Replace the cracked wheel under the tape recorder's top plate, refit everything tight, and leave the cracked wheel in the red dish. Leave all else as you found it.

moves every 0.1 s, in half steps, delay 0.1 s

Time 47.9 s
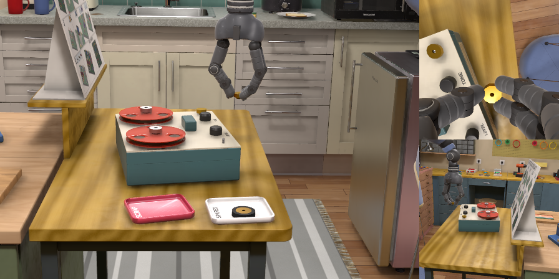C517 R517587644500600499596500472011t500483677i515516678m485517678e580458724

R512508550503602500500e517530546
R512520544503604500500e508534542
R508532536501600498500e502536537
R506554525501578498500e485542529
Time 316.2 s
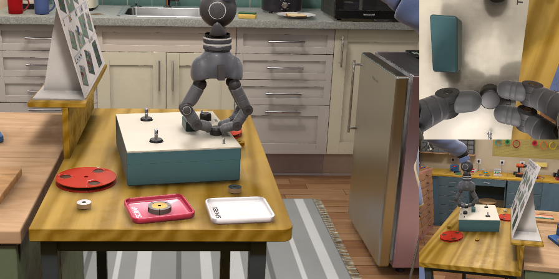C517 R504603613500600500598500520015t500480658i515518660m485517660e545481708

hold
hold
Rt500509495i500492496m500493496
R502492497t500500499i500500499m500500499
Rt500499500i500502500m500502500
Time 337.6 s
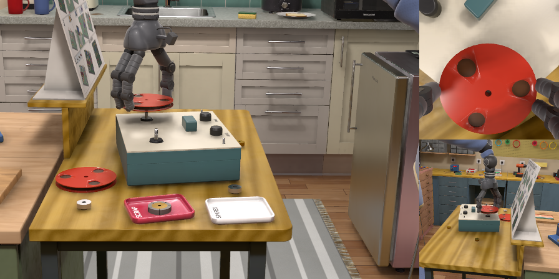C517 R464591642499600499437499422117t500427677i515567678m485567678e548480711

hold
R501498498
R501502498
R501506498
R502508497
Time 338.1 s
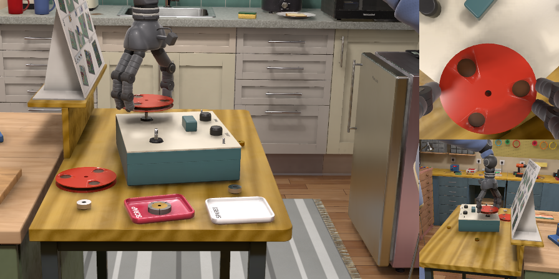C517 R464592642499600499437499422117t500427677i515567678m485567678e547481712

R502508497
R502508497
R501508498
R502508497
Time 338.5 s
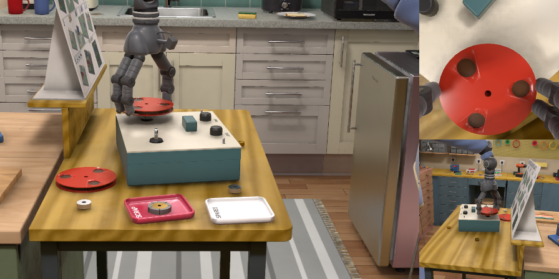C517 R464594642499600499437499422117t500427677i515567678m485567678e547482712

R502508497
R502506497
R502506497
R502506497
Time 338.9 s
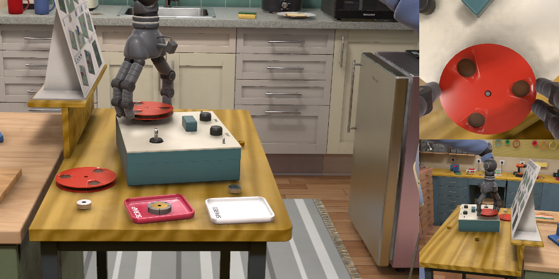C517 R464596642499600499437499422117t500427677i515567678m485567678e546483712

R502506497
R502508497
R501508498
R501508498
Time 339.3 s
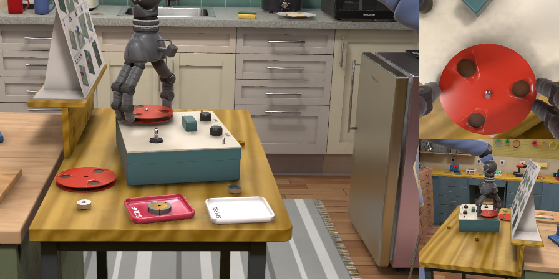C517 R464598642499600499437499422117t500427677i515567678m485567678e545484713

R502506497
R502504497
hold
R501496498
hold
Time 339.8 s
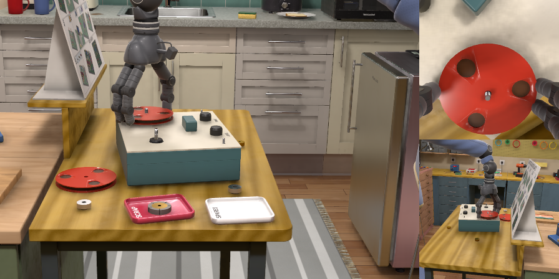C517 R464599642499600499437499422117t500427677i515567678m485567678e545485713

hold
R502498497
hold
Rt500508501i500494500m500493500
Rt500502500i500498500m500498500
R501496498t500499500i500501500m500501500
R501494498t500498500i500502500m500502500
R502488497t500497500i500504500m500504500
R502472497t500496500i500505500m500506500
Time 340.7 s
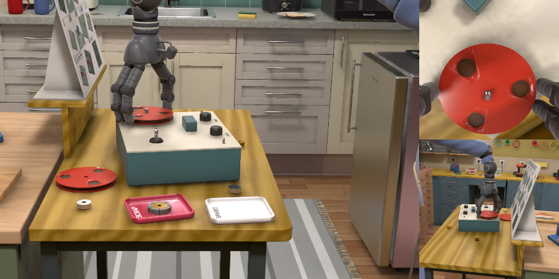C517 R464599642499600499437499422121t500425676i515568678m485568678e545485713

R499456492500498500500t500490500i500513500m500513500
R486448466500488500500t500490500i500514500m500514500
R472454438500476500500m500510500e479474436
R461472417502470501500t500498500e465480415
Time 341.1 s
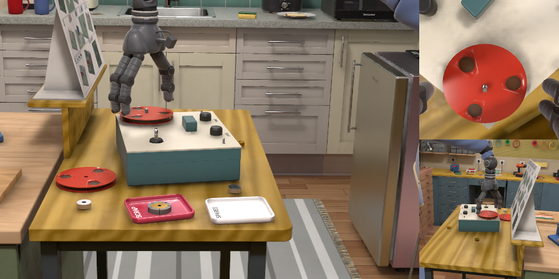C517 R463592640499600498440498420143t500415676i515581678m485581678e546482710

R457488409502468501500e457494409
R456498406500468500500e455504407
R456498406500468500500e459506406
R456498406499468502500e461506402
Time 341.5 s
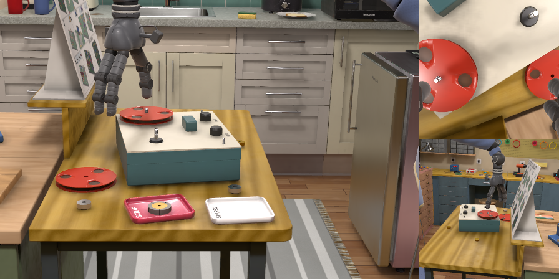C517 R454589622500600499460499408149t500413676i515585678m485585678e538479691

R456498406499468502500
R456500406500468503500
R457510409500468503500
R464534422499468502500
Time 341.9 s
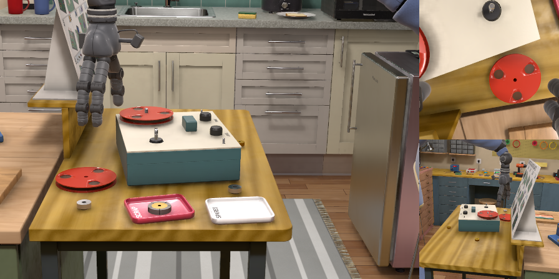C517 R444589602500600499482499402149t500413676i515585678m485585678e531480670

R472562441499470502500e469540436
R487580467499480502500
R497578488500490503500
R503566500
